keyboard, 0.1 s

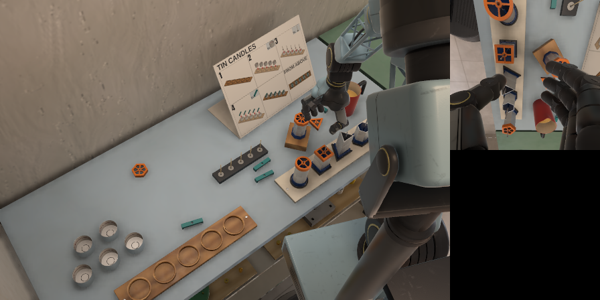R 326 1143 937, -1 100 2, -59 -2 81, 63, tips 0 -44 176, 30 42 178, 0 42 178, -30 42 178. Base. Camera 1349, 0 81 58, 100 0 0

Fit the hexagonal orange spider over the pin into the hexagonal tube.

> a23 f4 s3 q1
